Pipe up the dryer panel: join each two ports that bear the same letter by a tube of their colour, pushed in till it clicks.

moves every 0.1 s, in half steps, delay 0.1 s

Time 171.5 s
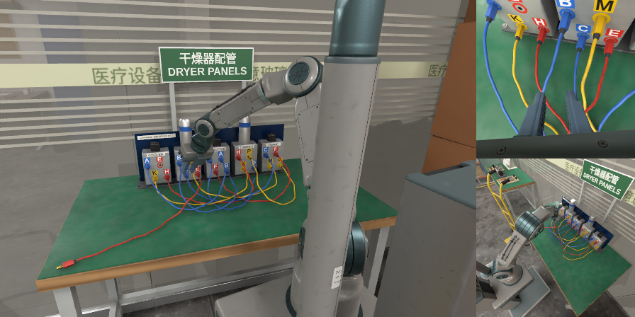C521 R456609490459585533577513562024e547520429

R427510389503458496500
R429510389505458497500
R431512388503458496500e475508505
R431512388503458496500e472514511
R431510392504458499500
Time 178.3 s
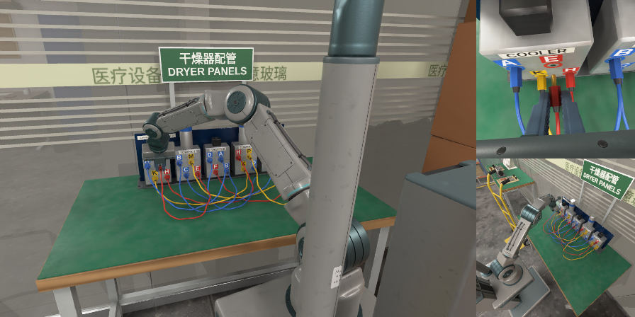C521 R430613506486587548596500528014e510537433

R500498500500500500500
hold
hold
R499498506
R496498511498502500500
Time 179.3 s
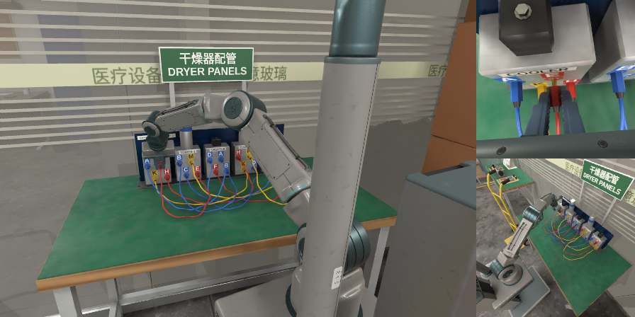C521 R428612510487587547596500527014e508541435

R494500523
R494500523
R494500519
hold
R493500515
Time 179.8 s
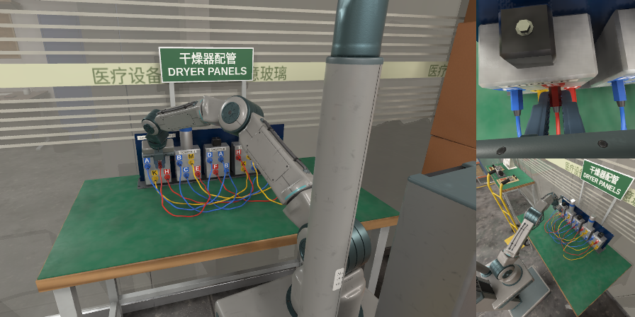C521 R428612512488588546596499527014e506544437

R497500508
R500500500
R500500498
R500500498
hold
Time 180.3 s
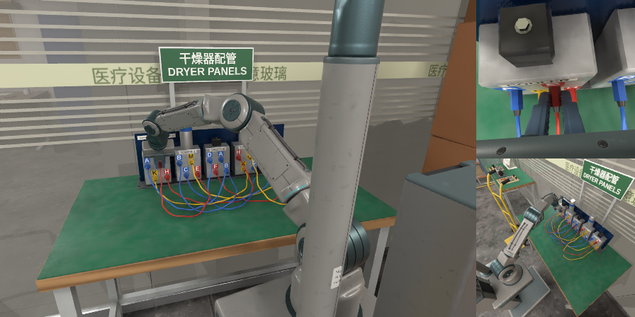C521 R428612512486587547596500527014e507542436

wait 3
R500500498
hold
R501500496
hold
hold
R501500496500500500510
R501500496500500500506
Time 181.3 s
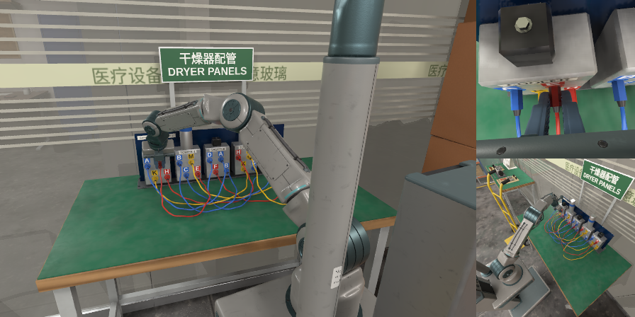C521 R428612512486587548596500527016e507542436

hold
hold
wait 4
R502500502
hold
R500500502
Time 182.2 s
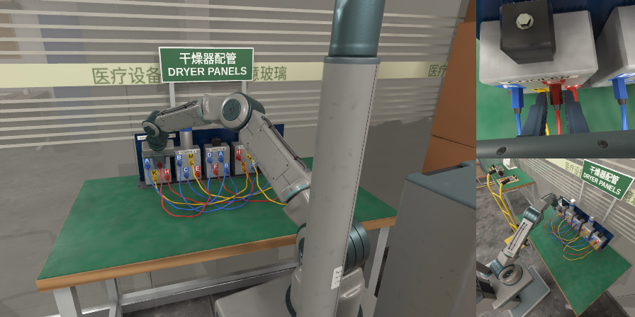C521 R428612512486587548596500527020e507542435

hold
hold
R508480479e518478493
R521458455500500500504
R539442432
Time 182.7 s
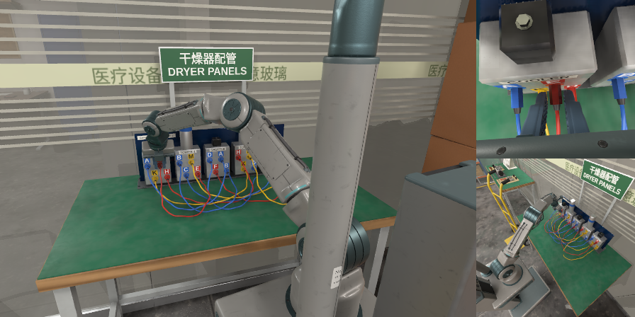C521 R428611510487587548596500527020e508540435

R558442419
R575440416500502500500
R588440421504504501540
R595438428506506501540
R600436433508508501540
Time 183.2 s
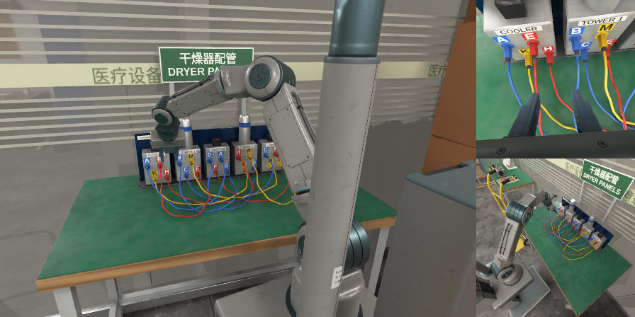C521 R448594488487585550597500526064e528512412

R603436440512510502540
R604436444514510503518
R599438449512510502500
R592442454510510502500
R574454465508510501500
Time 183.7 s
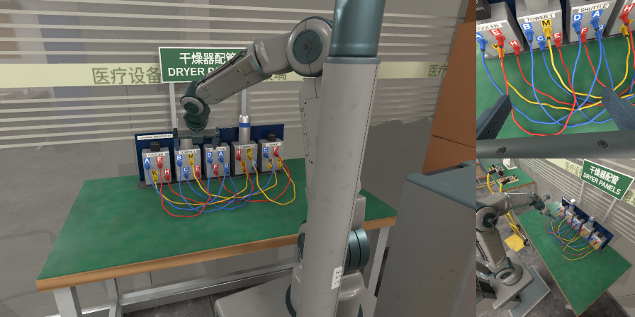C521 R475576473489579561599500517110e544500379

R553466475506506501500
R527484487504504499500
R509494496
hold
hold
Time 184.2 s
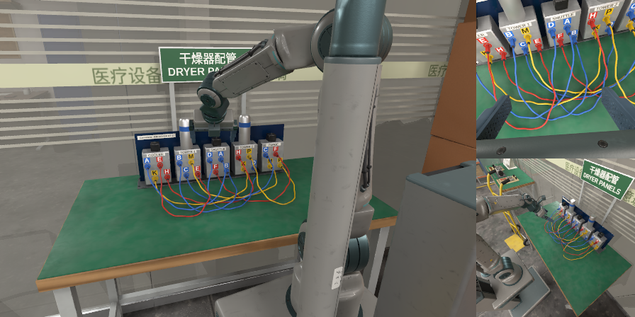C521 R485570468492576565599500513110e547499369

hold
hold
hold
hold
hold
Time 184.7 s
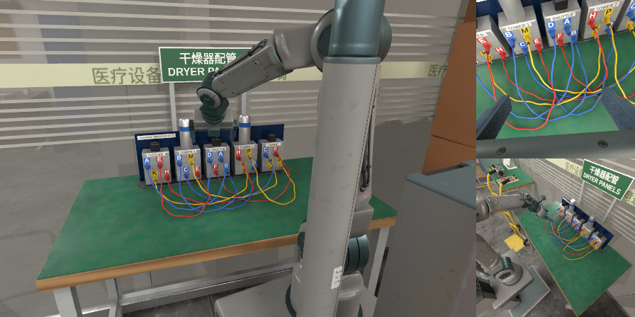C521 R485570468492576565599500513110e547499369

hold
hold
hold
hold
hold
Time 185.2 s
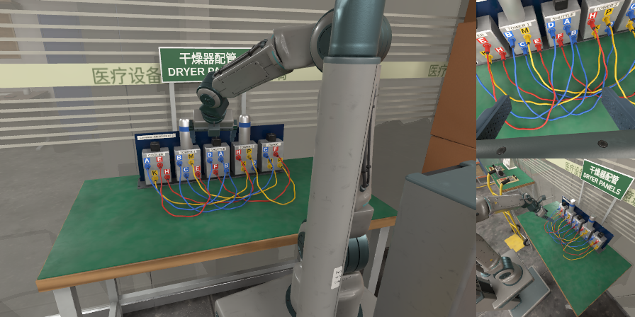C521 R485570468492576565599500513110e547499369

done
